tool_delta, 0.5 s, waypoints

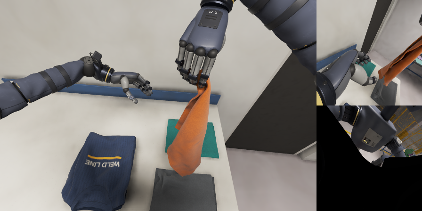R 98 212 267, -2 100 -5, -44 -5 -90, 0, tips 17 44 122, 21 58 125, 4 54 122, -13 53 122, -28 55 109. L -62 400 401, 56 55 -62, -74 1 -67, 54, tips 15 -13 125, 21 -82 126, 4 -82 126, -13 -83 122, -27 -84 110. Base. Head 6 49. Camera 1600, 0 75 66, 100 0 0

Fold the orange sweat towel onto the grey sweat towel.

R500500500t500516493i499487495m500499500r500500500l500500500 L534503563519512490486t500492499i500507499m500506499r500507500l500505500 B500500500 E500500
